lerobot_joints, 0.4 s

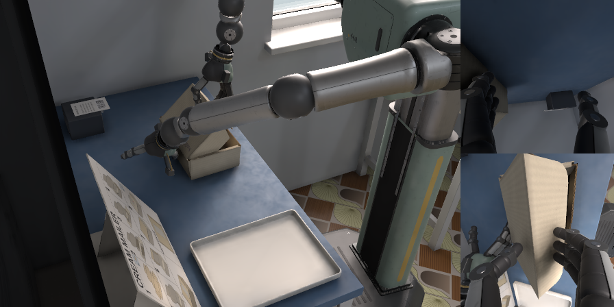R joints 111 48 -121 125 -63 -13 -26, 497 -216 968, 29 5 -96, -94 -16 -30, 48, tips 0 -33 145, 23 34 147, 0 33 146, -23 33 146. L joints 83 -3 -127 49 -11 20 -10, 690 -166 864, 22 -65 -73, 97 15 16, 126, tips 0 76 145, 23 -74 146, 0 -74 147, -23 -72 148. Torso joints 775. Base. Camera 828 1047 1820, -24 -74 -62, -96 29 1
{"right_j1.pos": 110.8, "right_j2.pos": 48.5, "right_j3.pos": -120.8, "right_j4.pos": 125.5, "right_j5.pos": -62.5, "right_j6.pos": -13.1, "right_j7.pos": -26.4, "right_grip.pos": 38, "right_thumb_x.pos": 0.0, "right_thumb_y.pos": -32.6, "right_thumb_z.pos": 144.7, "right_index_x.pos": 23.0, "right_index_y.pos": 33.6, "right_index_z.pos": 146.6, "right_middle_x.pos": 0.0, "right_middle_y.pos": 33.2, "right_middle_z.pos": 146.4, "right_ring_x.pos": -23.0, "right_ring_y.pos": 33.0, "right_ring_z.pos": 146.5, "left_j1.pos": 82.6, "left_j2.pos": -3.4, "left_j3.pos": -126.7, "left_j4.pos": 48.8, "left_j5.pos": -11.2, "left_j6.pos": 19.6, "left_j7.pos": -10.4, "left_grip.pos": 100, "left_thumb_x.pos": 0.0, "left_thumb_y.pos": 76.0, "left_thumb_z.pos": 144.9, "left_index_x.pos": 23.0, "left_index_y.pos": -74.4, "left_index_z.pos": 146.4, "left_middle_x.pos": 0.0, "left_middle_y.pos": -74.4, "left_middle_z.pos": 146.6, "left_ring_x.pos": -23.0, "left_ring_y.pos": -72.0, "left_ring_z.pos": 147.5, "t1.pos": 775.1, "forward.pos": 0.0, "left.pos": 0.0, "turn_left.pos": 0.0}

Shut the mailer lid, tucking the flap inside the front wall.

{"right_j1.pos": 108.0, "right_j2.pos": 51.1, "right_j3.pos": -122.4, "right_j4.pos": 129.9, "right_j5.pos": -59.0, "right_j6.pos": -23.7, "right_j7.pos": -26.7, "right_grip.pos": 35, "right_thumb_x.pos": 0.0, "right_thumb_y.pos": -30.1, "right_thumb_z.pos": 143.8, "right_index_x.pos": 23.0, "right_index_y.pos": 33.1, "right_index_z.pos": 146.6, "right_middle_x.pos": 0.0, "right_middle_y.pos": 32.6, "right_middle_z.pos": 146.4, "right_ring_x.pos": -23.0, "right_ring_y.pos": 32.5, "right_ring_z.pos": 146.4, "left_j1.pos": 82.6, "left_j2.pos": -3.3, "left_j3.pos": -126.7, "left_j4.pos": 49.0, "left_j5.pos": -11.1, "left_j6.pos": 19.6, "left_j7.pos": -10.4, "left_grip.pos": 100, "left_thumb_x.pos": 0.0, "left_thumb_y.pos": 75.2, "left_thumb_z.pos": 144.8, "left_index_x.pos": 23.0, "left_index_y.pos": -74.3, "left_index_z.pos": 146.5, "left_middle_x.pos": 0.0, "left_middle_y.pos": -73.4, "left_middle_z.pos": 146.9, "left_ring_x.pos": -23.0, "left_ring_y.pos": -78.6, "left_ring_z.pos": 144.4, "t1.pos": 775.0, "forward.pos": 0.1, "left.pos": 0.0, "turn_left.pos": 0.0}
